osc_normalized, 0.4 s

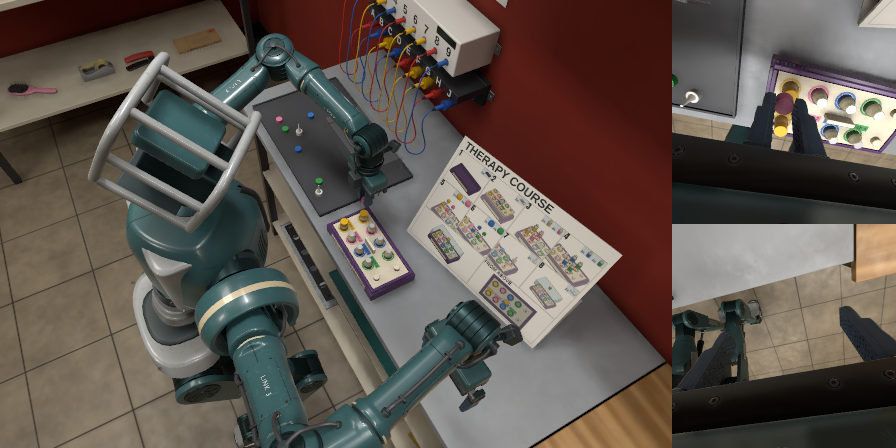R 321 -452 1048, 0 0 -100, 0 -100 0, 110. L 434 42 911, 0 1 -100, 2 -100 -1, 19. Base. Camera 20 -622 1937, 25 50 -83, 89 -45 0

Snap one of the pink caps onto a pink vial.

[0.000, 0.000, 0.000, 0.000, 0.000, 0.000, -1.00, -0.031, -0.274, -0.117, 0.000, 0.000, 0.000, 0.83, 0.000, 0.000, 0.000]
